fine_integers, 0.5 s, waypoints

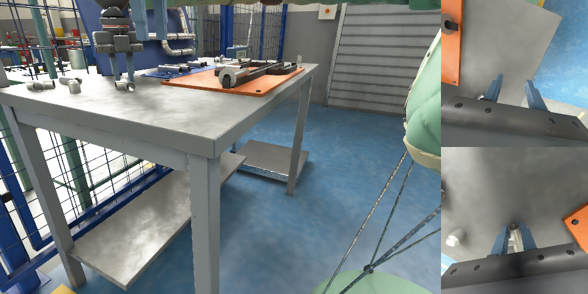R 807 190 821, 0 0 -100, -32 -95 1, 25. L 582 256 941, 0 0 -100, -26 97 0, 46. Camera 182 568 943, 55 -72 -43, -79 -61 1
80688,19047,82094,30952,-5065,-18,2483,58228,25585,94054,4134,-31119,27,4645

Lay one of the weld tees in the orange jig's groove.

80750,18945,84077,30942,-5065,-30,19,58216,25595,94042,4128,-31121,35,4645
